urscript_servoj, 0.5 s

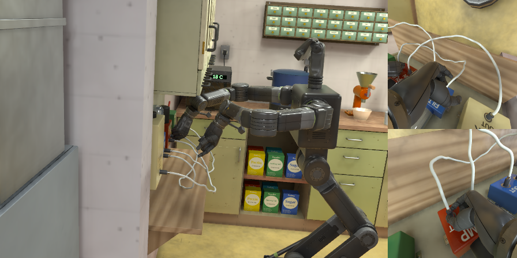R joints 88 29 -92 77 63 -64 -66, 650 -181 176, 68 -49 -54, -5 71 -70, 2, tips 19 37 122, 17 64 126, 7 45 63, -10 43 56, -22 41 51. L joints 94 45 -95 116 62 -74 -47, 503 188 215, 69 47 -56, 9 71 70, 35, tips 15 -12 125, 15 -81 126, 6 -43 74, -10 -40 66, -22 -39 60. Torso joints 297. Base. Camera 458 2012 794, 4 -97 -25, -100 -6 6
servoj([1.5317, 0.5049, -1.6135, 1.3469, 1.1063, -1.1109, -1.1450]) # right
rq_move(249) # right
set_thumb([0.019, 0.037, 0.122]) # right
set_index([0.017, 0.064, 0.126]) # right
set_middle([0.007, 0.045, 0.063]) # right
set_ring([-0.010, 0.043, 0.056]) # right
set_little([-0.022, 0.041, 0.051]) # right
servoj([1.6485, 0.7825, -1.6590, 2.0171, 1.0809, -1.2975, -0.8246]) # left
rq_move(161) # left
set_thumb([0.015, -0.012, 0.125]) # left
set_index([0.015, -0.081, 0.126]) # left
set_middle([0.006, -0.043, 0.074]) # left
set_ring([-0.010, -0.040, 0.066]) # left
set_little([-0.022, -0.039, 0.060]) # left
set_torso([0.297])
set_base([0.000, 0.000, 0.0000])

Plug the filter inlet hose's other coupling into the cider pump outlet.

servoj([1.5314, 0.5014, -1.6144, 1.3438, 1.1077, -1.1150, -1.1431]) # right
rq_move(236) # right
set_thumb([0.018, 0.034, 0.123]) # right
set_index([0.015, 0.067, 0.126]) # right
set_ring([-0.011, 0.043, 0.056]) # right
set_little([-0.021, 0.041, 0.051]) # right
servoj([1.6485, 0.7803, -1.6588, 2.0141, 1.0820, -1.2974, -0.8256]) # left
set_ring([-0.010, -0.041, 0.066]) # left
set_little([-0.021, -0.039, 0.060]) # left
set_base([0.000, 0.000, -0.0004])
